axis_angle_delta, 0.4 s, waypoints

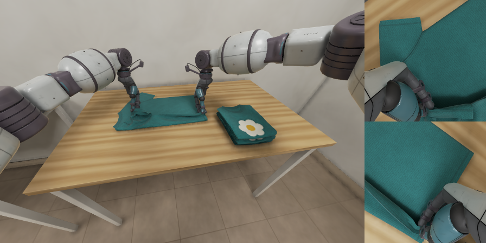R 767 -216 841, -76 1 -65, 65 -1 -76, 0, tips 23 55 151, 32 71 155, 6 64 151. L 850 148 846, -77 0 -63, -63 0 77, 0, tips 17 -60 149, 33 -62 153, 5 -68 155. Base. Head -10 42. Camera 257 -15 1246, 73 -13 -67, -17 -98 0

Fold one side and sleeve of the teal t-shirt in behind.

right position: 0.2 0.0 -0.2; rotation: 0.19 0.98 0.01 0.4; thumb: 0.2 2.4 -1.1; index: -0.3 -2.3 -1.0; middle: 0.0 -0.5 -0.2
left position: 1.3 0.0 -0.6; rotation: 0.09 1.00 -0.01 0.8; thumb: 0.8 -2.1 -1.0; index: -0.5 1.7 -0.8; middle: 0.2 1.3 -0.7
base: 0.0 0.0 0.0
